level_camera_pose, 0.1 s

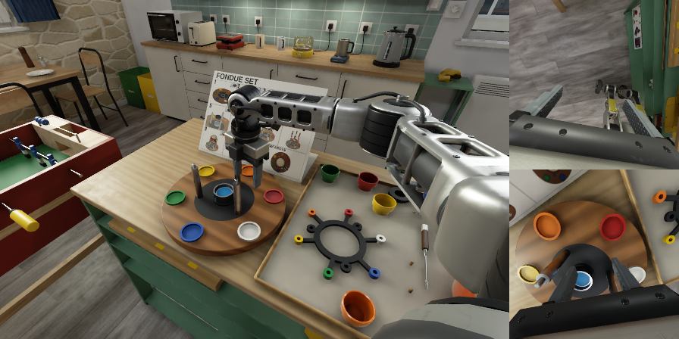R -20 405 500, 0 100 0, 71 0 -71, 63. L -436 219 -33, 0 100 0, 82 0 57, 110. Base. Head -34 37. Camera 505, 0 61 80, 100 0 0
R495601375500600500571500429063 L391555242500600500582500557110 B500500500 E500500

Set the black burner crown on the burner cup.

R510601375500600500569500428063
